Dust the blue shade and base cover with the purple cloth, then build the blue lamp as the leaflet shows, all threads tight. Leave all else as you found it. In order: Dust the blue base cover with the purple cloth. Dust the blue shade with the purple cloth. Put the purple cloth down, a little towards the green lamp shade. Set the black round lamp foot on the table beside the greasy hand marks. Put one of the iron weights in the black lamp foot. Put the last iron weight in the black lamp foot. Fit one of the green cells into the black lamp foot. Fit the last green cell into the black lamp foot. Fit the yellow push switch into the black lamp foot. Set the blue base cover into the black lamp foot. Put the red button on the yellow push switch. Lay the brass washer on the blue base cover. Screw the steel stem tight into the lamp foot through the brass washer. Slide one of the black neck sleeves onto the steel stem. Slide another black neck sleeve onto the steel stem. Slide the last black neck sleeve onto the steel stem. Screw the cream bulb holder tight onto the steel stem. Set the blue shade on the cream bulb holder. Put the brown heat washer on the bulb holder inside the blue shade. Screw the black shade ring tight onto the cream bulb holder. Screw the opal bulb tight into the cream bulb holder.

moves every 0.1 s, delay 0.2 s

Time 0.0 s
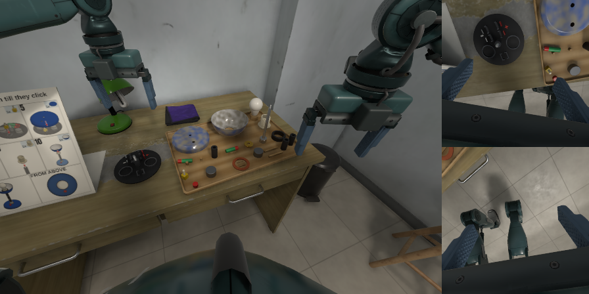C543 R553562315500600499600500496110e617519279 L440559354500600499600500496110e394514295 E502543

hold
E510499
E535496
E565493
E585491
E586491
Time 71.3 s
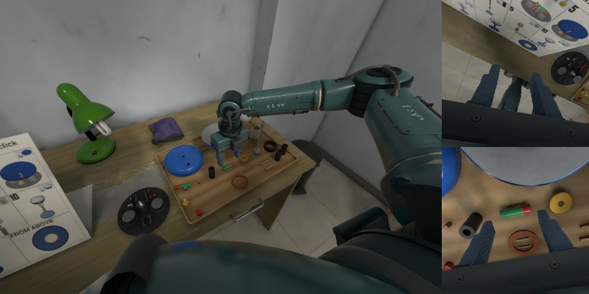C545 R506617351500600500584500555060e576542333 L383556282500600500571500570042e366531215 E478545

R500511500
R500508500
hold
hold
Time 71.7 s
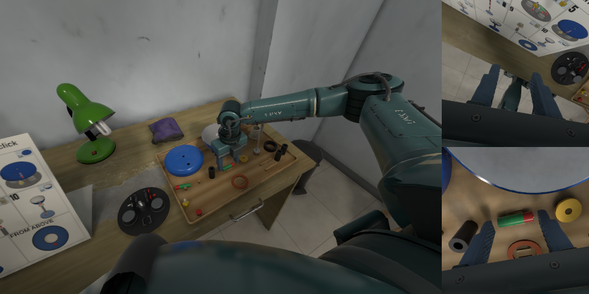C545 R506623351500600500584500555060e575545333 L383556282500600500571500570042e366531215 E478545

R500500500500501500460
R500500500500501500460
R500500500500500500460
R500500500500500500460
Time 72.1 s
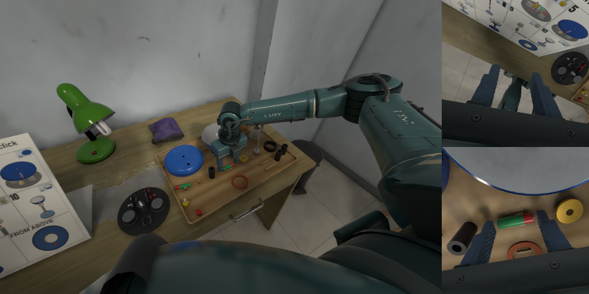C545 R506624351500600500584500554053e575546333 L383556282500600500571500570042e366531215 E478545

R500500500500500500490
R500500500500500500490
R500500500500500500490
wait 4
R500486500
R499471499
R493461497e499480501 Le500500499
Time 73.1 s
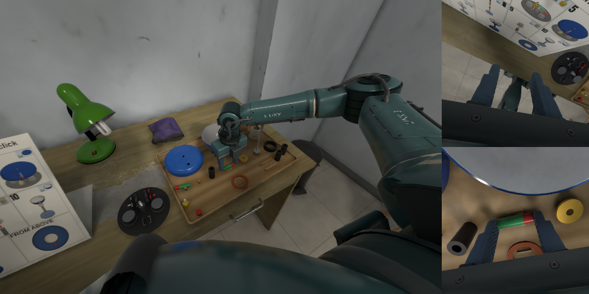C545 R506623351500600499584500554049e575546333 L383556282500600500571500570042e366531215 E478545

R484458493
R468473486
R453494480500501499500
R446503478
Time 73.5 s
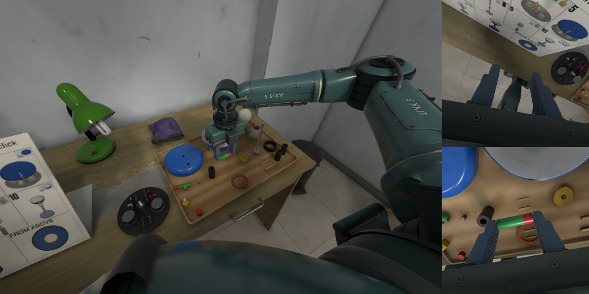C545 R500606349500600500584500554049e574538334 L383556282500600500571500570042e366531215 E478545

R445504477500501500500
R445504477500502501500
R445504477
R445504477501501501500e445500493
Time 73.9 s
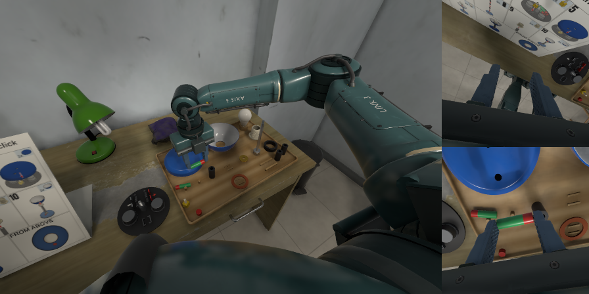C545 R477607339501600500585499553049e553539337 L383556282500600500571500570042e367531215 E478545

R446503478e446501490
R447503478500501501500
R448504478500501501500
R457507482
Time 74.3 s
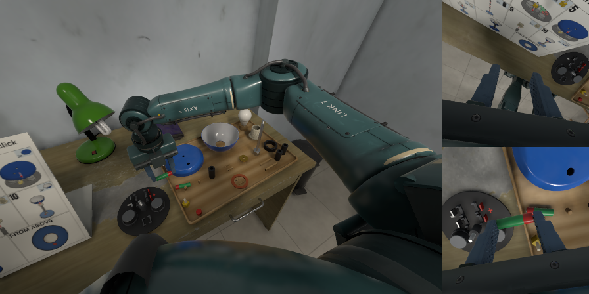C545 R452609329501600500586499551049e529540334 L383555282500600500571500570042e367531215 E478545

R468509487500501500500
R484512494
R496513499
R500509501
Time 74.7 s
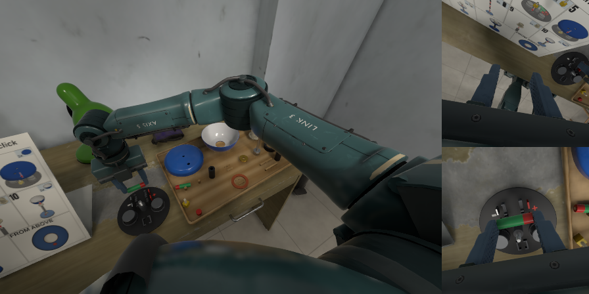C545 R435612321501600500587499550049e510544326 L383556282500600500571500570042e367531215 E478545

hold
hold
hold
R500505501500500501500
R500510501
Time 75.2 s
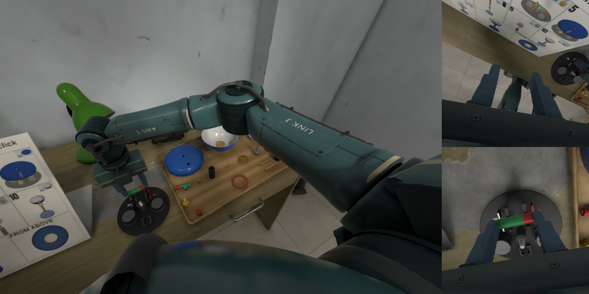C545 R435615321501600500587500550049e508546325 L383556282500600500571500570042e367531215 E478545

R500510500
R500507500
R500506500
R500506500
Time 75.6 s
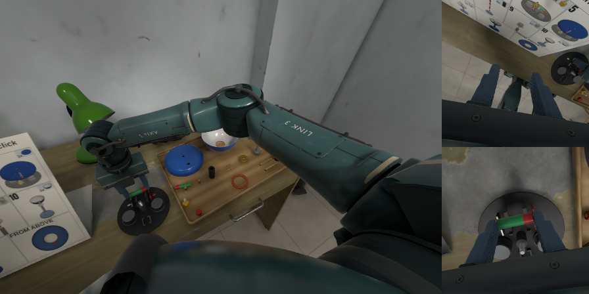C545 R435619321500600500587500550049e508548325 L383556282500600500571500570042e367531215 E478545

hold
hold
hold
R500507500500501500500
